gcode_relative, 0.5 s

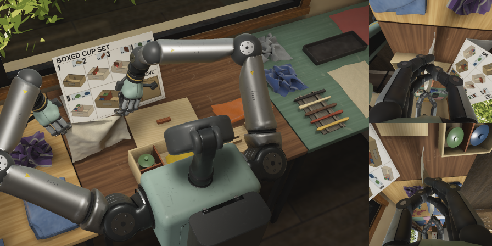R 510 70 273, -3 34 -94, -100 -2 2, 0, tips 0 -7 145, 23 -3 145, 0 8 149, -23 -4 145. L 512 287 277, -1 -35 -94, 100 0 -1, 0, tips 0 2 144, 23 -1 145, 0 -11 149, -23 -1 145. Base. Camera -525 382 1554, 55 -30 -78, -42 -91 5

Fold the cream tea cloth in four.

T1 G91 G1 X10.9 Y0.6 Z-21.9 A0.5 B-0.3 C0.0 S0.0
T2 G91 G1 X10.8 Y0.3 Z-23.4
